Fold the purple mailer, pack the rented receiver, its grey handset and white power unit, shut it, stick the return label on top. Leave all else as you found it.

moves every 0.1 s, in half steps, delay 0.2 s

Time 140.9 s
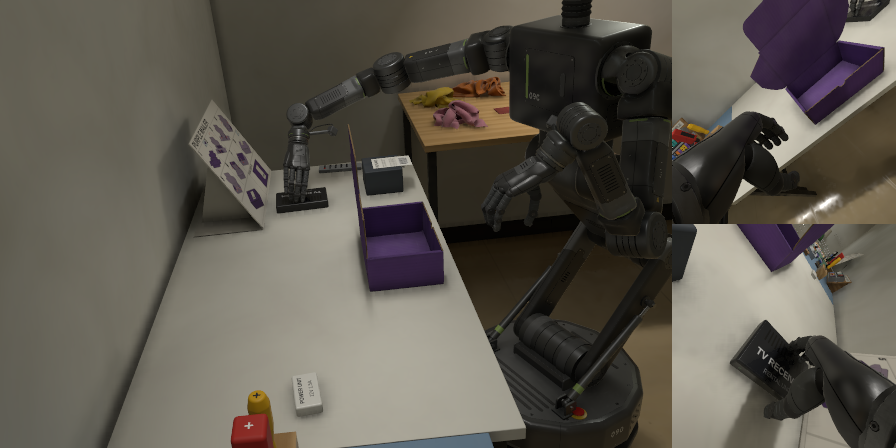C527 R457680662478597492509494401092t515506626i520613621m502612622r487604622l472602603e532609699 L573643518494600500600506494050t514486624i521421625m504421625r487420621l473418610e638661524

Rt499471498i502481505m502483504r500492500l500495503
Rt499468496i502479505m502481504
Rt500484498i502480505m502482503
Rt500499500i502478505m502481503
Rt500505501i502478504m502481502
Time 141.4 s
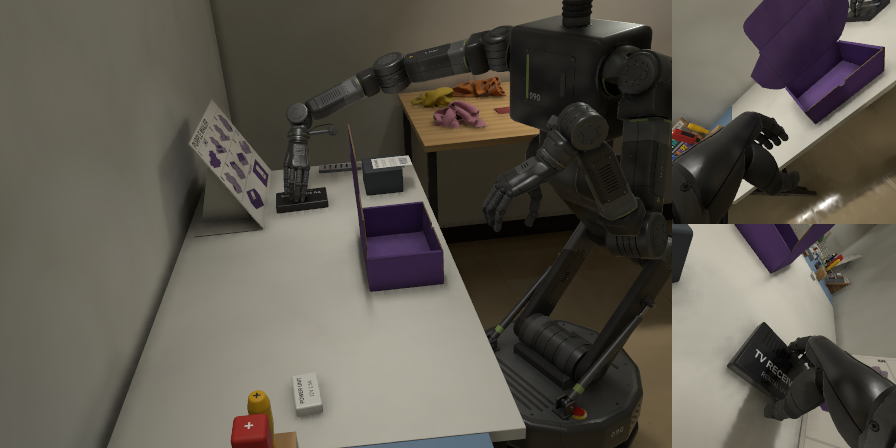C527 R457679661478597491510493401095t515496624i520607622m503605624r487597622l472597606e532609699 L573643518494600500600506494050t514486624i521421625m504421625r487420621l473418610e638661524

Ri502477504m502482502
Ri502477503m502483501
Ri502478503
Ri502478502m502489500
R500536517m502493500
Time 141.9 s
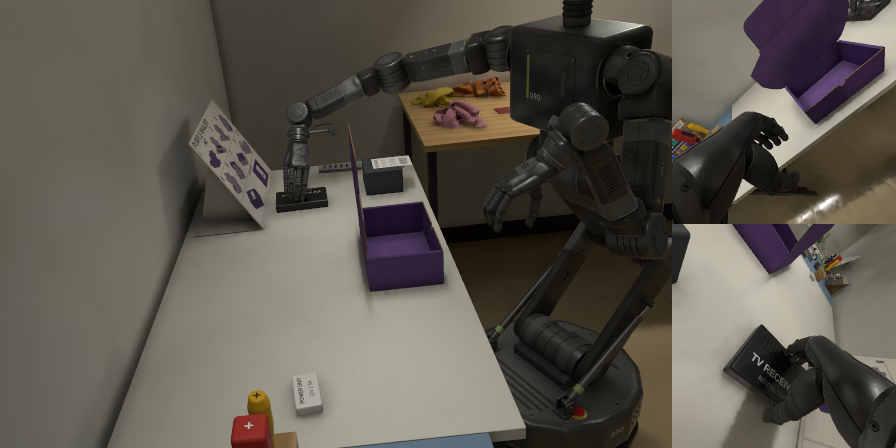C527 R457679660478597491510493401086t515496624i520600625m503594626r487598622l472598606e532609699 L573643518494600500600506494050t514486624i521421625m504421625r487420621l473418610e638661524

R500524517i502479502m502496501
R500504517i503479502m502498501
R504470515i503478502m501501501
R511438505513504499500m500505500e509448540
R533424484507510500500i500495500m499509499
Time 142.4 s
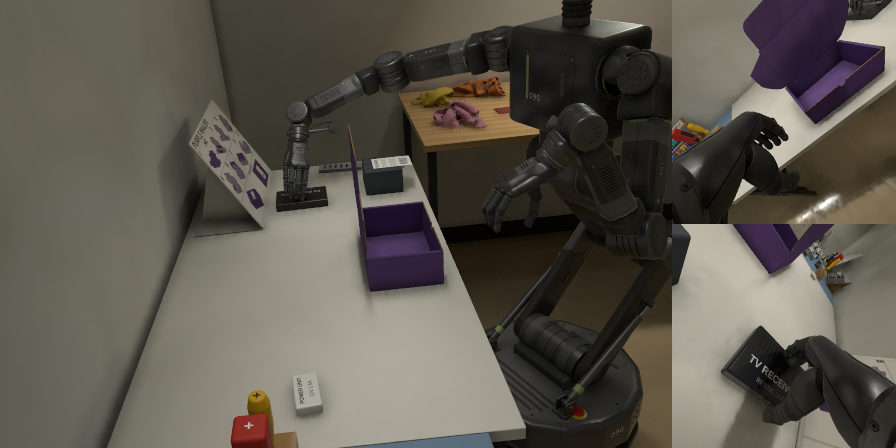C527 R457678661479597493510495401081t515496624i521597626m505587626r487598622l472598606e532608700 L573644518495600500600506494050t514486624i521421625m504421625r487420621l473418610e638661524

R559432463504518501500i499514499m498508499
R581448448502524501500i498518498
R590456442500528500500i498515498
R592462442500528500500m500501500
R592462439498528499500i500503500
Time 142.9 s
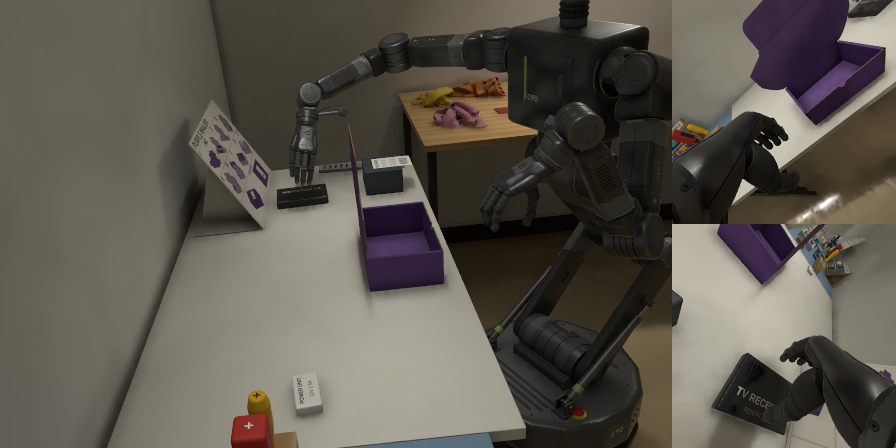C527 R466664657479598501499500400082t515496624i522590626m504596625r487598622l472598606e540596714 L572643518495600500600505494050t514486624i521421625m504421625r487420621l473418610e638661523

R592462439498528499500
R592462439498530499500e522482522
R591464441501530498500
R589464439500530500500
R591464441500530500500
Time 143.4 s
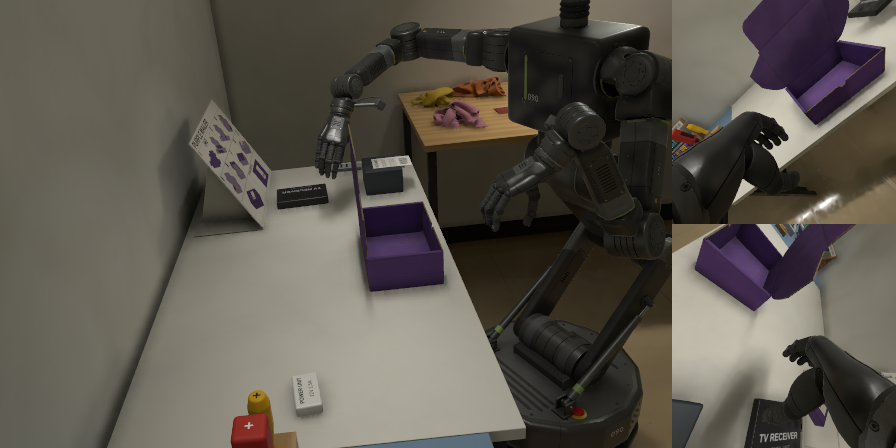C527 R490655642479598506473500404086t515496624i521597626m504597625r487598622l472598606e549591724 L572643519495600500600505494050t514486624i521421625m504421625r487420621l473418610e638661524

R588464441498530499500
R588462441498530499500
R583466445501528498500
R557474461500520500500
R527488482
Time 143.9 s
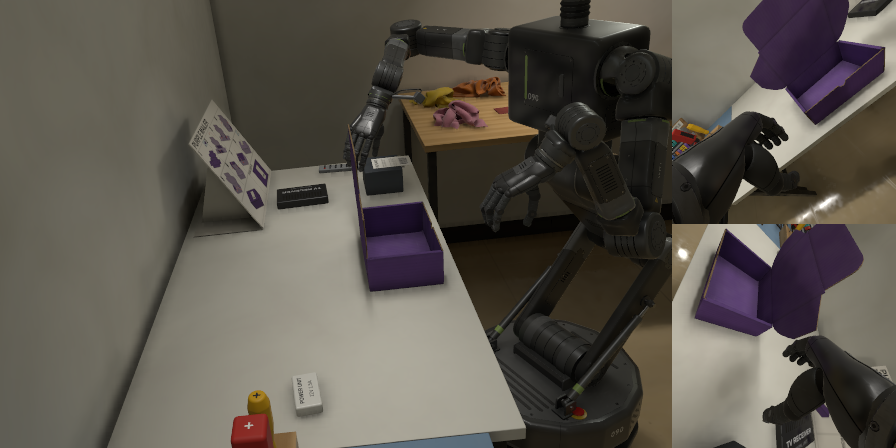C527 R510647629481598510452500412086t515496624i521597626m504597625r487598622l472598606e546589722 L573643518495600500600505494050t514486624i521421625m504421625r487420621l473418610e638661524

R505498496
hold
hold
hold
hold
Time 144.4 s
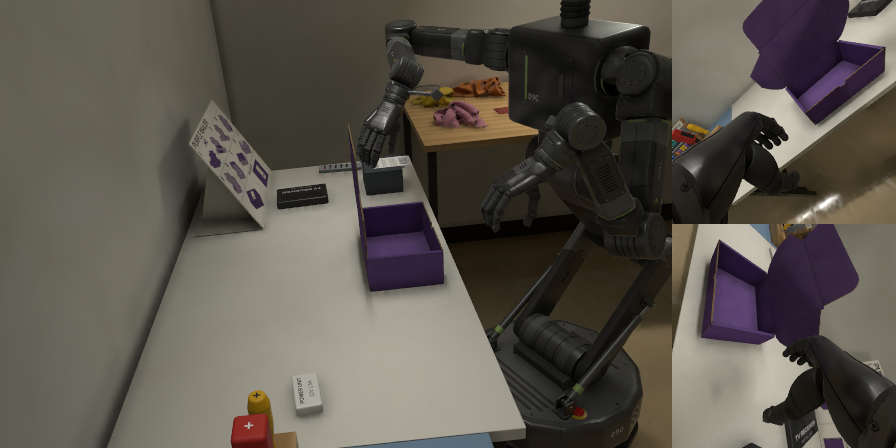C527 R517644625482598511445500417086t515496624i521597626m504597625r487598622l472598606e543588718 L572643518495600500600505494050t514486624i521421625m504421625r487420621l473418610e638661524

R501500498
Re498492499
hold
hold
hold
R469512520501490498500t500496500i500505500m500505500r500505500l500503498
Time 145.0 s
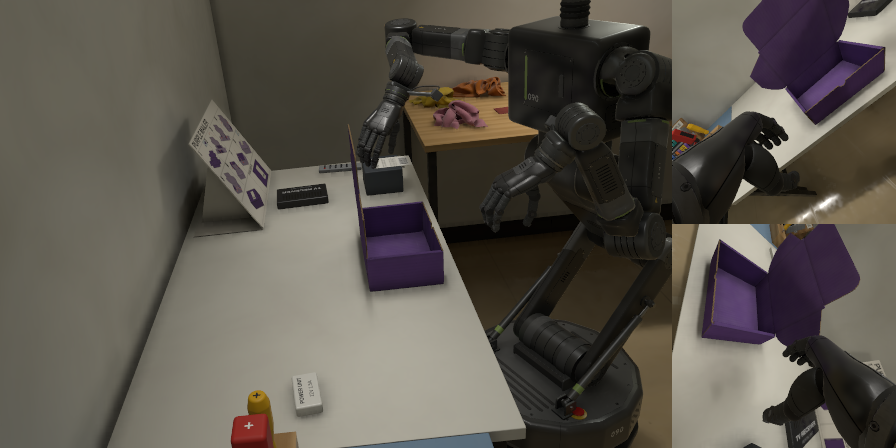C527 R517644624482598511445500417086t515496624i521597626m504597625r487598622l472598606e542587718 L572643518495600500600505494050t514486624i521421625m504421625r487420621l473418610e638661524

R437526540501478498500t500490498i500510498m500510499r500509499l500506497
R415536554500472500500t500486495i500514495m500515496r500515496l500509495
R413536554499472502500t500486494i500513494m500514495r500513495l499513491
R413534554499474502500i500512494m500509496r500509496
R414532553500472500500t500496498i500509495
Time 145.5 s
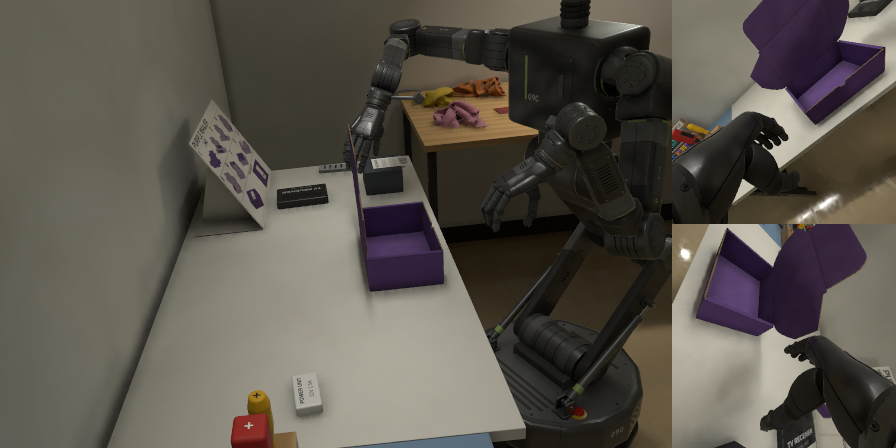C527 R505649632482598510457501410096t515485621i521607624m504609623r487610620l473605602e547589722 L573643518495600500600505494050t514486624i521421625m504421625r487420621l473418610e638661524

R414532553500472500500t500499499i500506496
R415532551499472502500
R415534551499472502500i500504497
R415534551501472503500i500504497
R416534550502472501500i500504497e463514458
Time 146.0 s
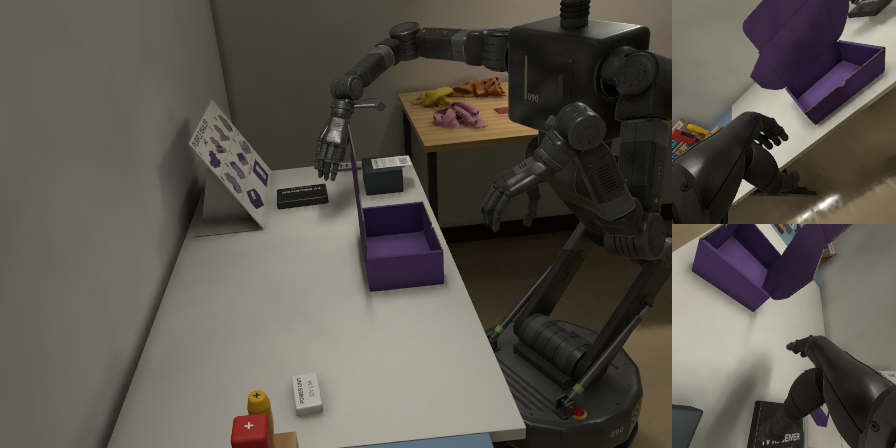C527 R482659646480598504480500402096t515479618i521613621m504616620r487616617l473609599e546592722 L572643518495600500600505494050t514486624i521421625m504421625r487420621l473418610e638661524

R415532551502472501500e457522449
R416530550500472500500e453526437
R422532548499474502500
R445518531501482503500
hold
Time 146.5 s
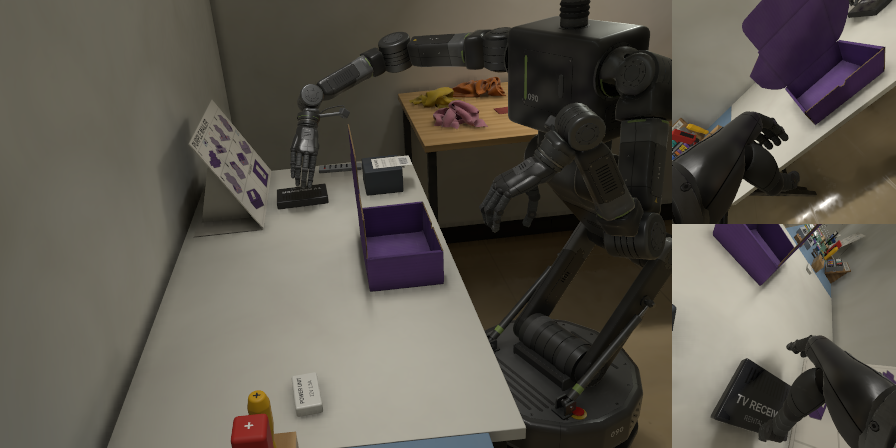C527 R461667658480598499504499400096t515479618i521613621m504616620r487616617l473609599e536598709 L572643519495600500600505494050t514486624i521421625m504421625r487420621l473418610e638661524

Rl499504497
R503494502
hold
Rl500501499
hold
